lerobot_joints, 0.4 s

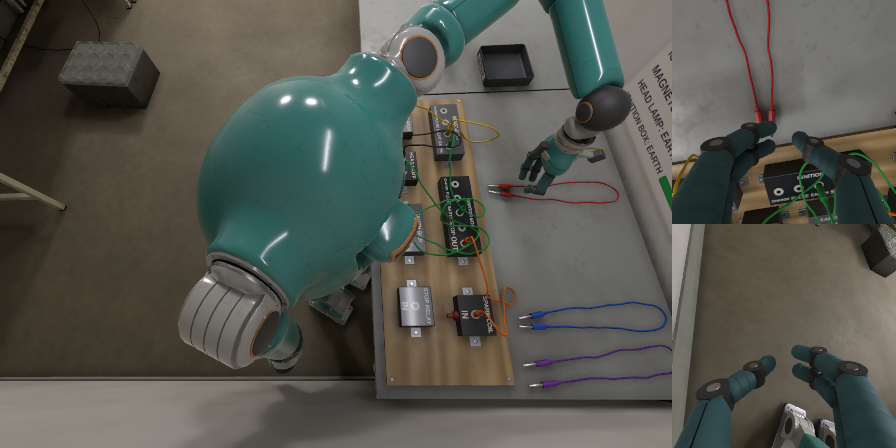R joints 21 0 124 23 91 42 21, -128 -315 360, -67 7 -74, -38 82 43, 17, tips 0 -18 145, 12 16 146, -12 16 146. L joints 77 95 -71 126 93 -72 158, 371 327 891, 0 -5 -100, 31 -95 4, 16, tips 0 17 146, 12 -16 147, -12 -16 147. Torso joints 452. Base. Camera 193 -199 1580, -22 29 -93, 86 50 -5
{"right_j1.pos": 21.0, "right_j2.pos": -0.2, "right_j3.pos": 123.8, "right_j4.pos": 22.7, "right_j5.pos": 90.5, "right_j6.pos": 41.7, "right_j7.pos": 20.7, "right_grip.pos": 13, "right_thumb_x.pos": 0.0, "right_thumb_y.pos": -17.6, "right_thumb_z.pos": 145.4, "right_index_x.pos": 11.5, "right_index_y.pos": 16.2, "right_index_z.pos": 146.5, "right_middle_x.pos": -11.5, "right_middle_y.pos": 16.2, "right_middle_z.pos": 146.5, "left_j1.pos": 76.8, "left_j2.pos": 95.2, "left_j3.pos": -70.7, "left_j4.pos": 125.8, "left_j5.pos": 93.0, "left_j6.pos": -71.8, "left_j7.pos": 157.5, "left_grip.pos": 13, "left_thumb_x.pos": 0.0, "left_thumb_y.pos": 17.3, "left_thumb_z.pos": 145.7, "left_index_x.pos": 11.5, "left_index_y.pos": -16.0, "left_index_z.pos": 146.6, "left_middle_x.pos": -11.5, "left_middle_y.pos": -16.4, "left_middle_z.pos": 146.8, "t1.pos": 452.5, "forward.pos": 0.0, "left.pos": 0.0, "turn_left.pos": 0.0}

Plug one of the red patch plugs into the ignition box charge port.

{"right_j1.pos": 20.8, "right_j2.pos": -0.1, "right_j3.pos": 123.7, "right_j4.pos": 22.3, "right_j5.pos": 90.4, "right_j6.pos": 41.7, "right_j7.pos": 21.0, "right_grip.pos": 13, "right_thumb_x.pos": 0.0, "right_thumb_y.pos": -17.5, "right_thumb_z.pos": 145.4, "right_index_x.pos": 11.5, "right_index_y.pos": 16.0, "right_index_z.pos": 147.0, "right_middle_x.pos": -11.5, "right_middle_y.pos": 16.0, "right_middle_z.pos": 147.0, "left_j1.pos": 73.5, "left_j2.pos": 92.3, "left_j3.pos": -76.4, "left_j4.pos": 123.8, "left_j5.pos": 84.4, "left_j6.pos": -67.6, "left_j7.pos": 162.7, "left_grip.pos": 13, "left_thumb_x.pos": 0.0, "left_thumb_y.pos": 17.2, "left_thumb_z.pos": 145.6, "left_index_x.pos": 11.5, "left_index_y.pos": -15.9, "left_index_z.pos": 146.7, "left_middle_x.pos": -11.5, "left_middle_y.pos": -15.9, "left_middle_z.pos": 146.8, "t1.pos": 452.7, "forward.pos": 0.0, "left.pos": 0.1, "turn_left.pos": 0.0}
